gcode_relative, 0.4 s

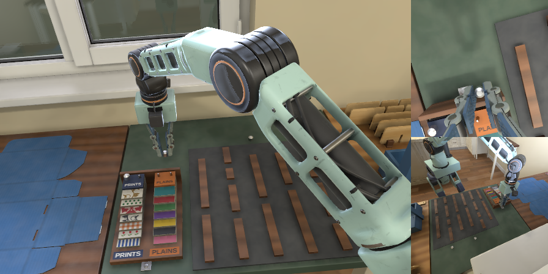R 689 150 112, 11 -4 -99, -34 -94 0, 15. Camera -15 299 703, 73 -28 -62, -40 -91 -5

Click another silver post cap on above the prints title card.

G91 G1 X-24.0 Y72.4 Z-2.8 A0.0 B0.0 C0.0 S7.8
